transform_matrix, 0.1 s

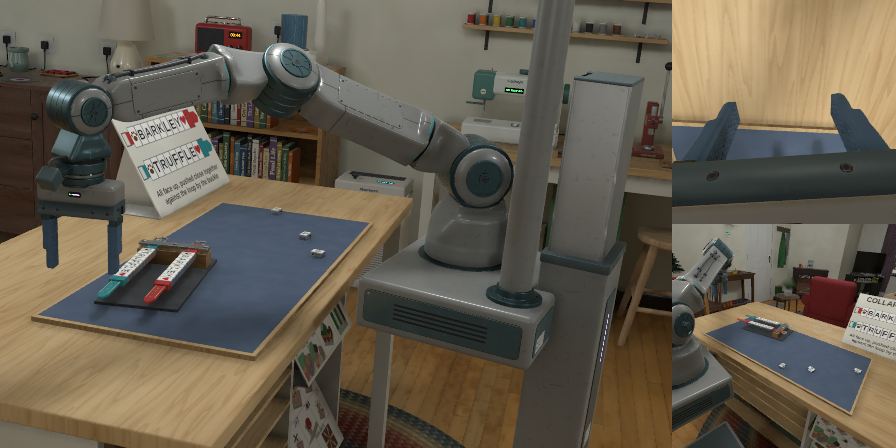R 437 558 172, 1 -1 -100, 94 34 0, 80. Camera -403 1466 601, 42 -86 -28, -89 -45 6
matrix: -0.345 0.939 0.008 0.437 0.939 0.345 -0.009 0.558 -0.011 0.004 -1.000 0.172; gripper: 0.080

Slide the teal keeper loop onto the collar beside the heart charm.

done
